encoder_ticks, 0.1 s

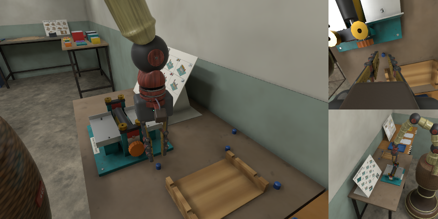R joints -2 16 45 97 0 22 -84, 507 15 66, 0 0 -100, 100 -8 0, 28. Torso joints 272. Base. Camera 388 -384 433, 30 82 -49, 93 -36 -3
2029,2226,2558,3154,2052,2296,1090,28,272,0,0,2048

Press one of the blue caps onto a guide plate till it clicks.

2029,2229,2560,3154,2050,2290,1092,28,272,0,0,2048
